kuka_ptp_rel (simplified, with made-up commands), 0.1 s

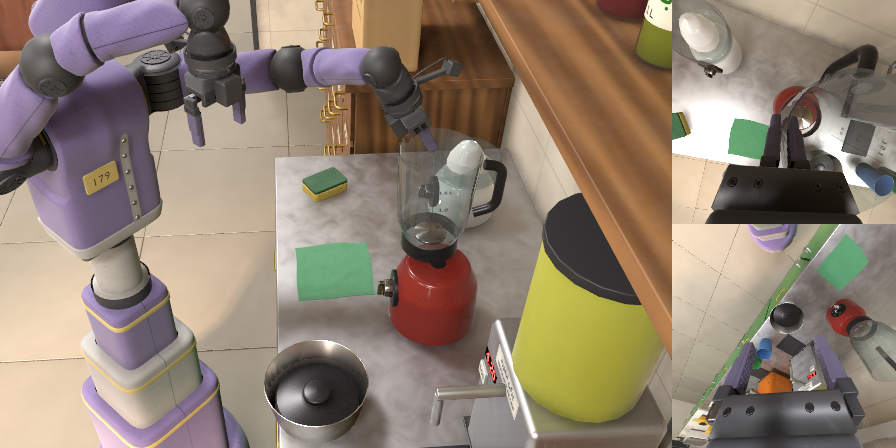R joints 149 -12 -127 46 -20 104 -133, 325 59 1360, 0 0 -100, 0 100 0, 68. L joints 94 49 -66 62 52 -95 -122, 477 390 1228, 35 39 -85, 81 -59 6, 7. Torso joints 499. Camera 1006 -475 1921, -49 57 -66, 76 65 0

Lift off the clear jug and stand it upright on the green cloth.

R: PTP_REL {A1 -0.11, A2 -0.09, A3 -0.03, A4 -0.36, A5 -0.03, A6 0.20, A7 -0.10}
L: PTP_REL {A1 -1.19, A2 5.80, A3 0.81, A4 9.32, A5 2.72, A6 -1.58, A7 1.85}
L: GRIP(0.3)
